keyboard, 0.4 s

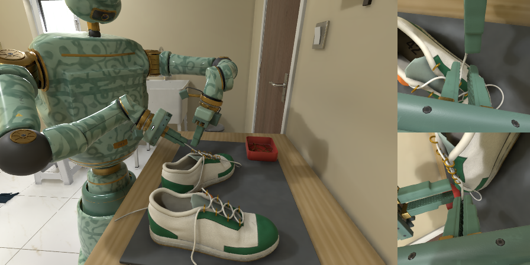R -53 287 637, 85 53 -2, -53 85 -2, 2. L -11 280 624, -33 94 0, 25 9 96, 13. Base. Camera 406, 0 37 93, 100 0 0

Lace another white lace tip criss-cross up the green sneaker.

R> x2 L> a3 f12 s2 i2 e4 j7
